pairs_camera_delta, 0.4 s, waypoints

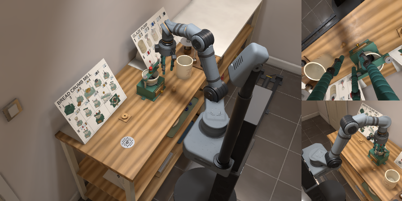R 93 -192 1844, 0 67 74, -41 68 -61, 52. Base. Camera 1423, 0 -67 -74

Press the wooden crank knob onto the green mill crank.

position x=+56 y=+73 z=+74 rotation rx=+0.1 ry=-2.7 rz=-3.5 grip=+1 | base forward=+0 left=+0 turn_left=+0.0
